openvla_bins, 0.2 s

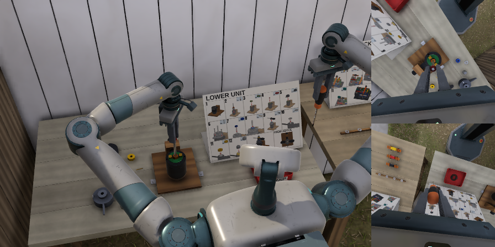R 506 -107 1637, 2 71 70, -95 23 -21, 29. L -45 54 1659, 3 71 70, -34 67 -66, 20. Camera 2287, -3 -71 -70

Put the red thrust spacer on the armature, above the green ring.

128 128 128 128 128 128 0 129 137 137 128 128 128 0
